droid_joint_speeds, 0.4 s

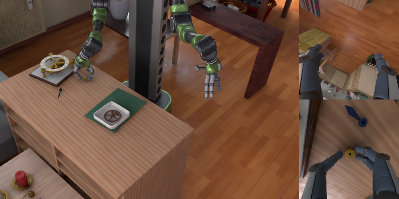R joints -26 10 72 -40 -80 -89, 515 -88 818, 0 1 -100, -52 86 1, 30, tips 0 -24 146, 12 23 146, -12 23 146. L joints 41 35 74 -29 -110 -44, 532 685 1057, 33 34 -88, -94 6 -33, 126, tips 0 75 145, 12 -74 147, -12 -74 147. Torso joints 746. Base. Camera 1761 930 2073, -67 -32 -67, -46 89 4

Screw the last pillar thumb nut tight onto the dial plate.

[0.00, 0.00, 0.00, 0.00, 0.00, 0.00, 0.87, 0.000, 0.020, -0.002, 0.000, -0.017, 0.000, 0.000, -0.016, 0.000, 0.00, 0.00, 0.00, 0.00, 0.00, 0.00, 0.00, 0.000, 0.000, 0.000, 0.000, 0.000, 0.000, 0.000, 0.000, 0.000, 0.000, 0.000, 0.000, 0.000]
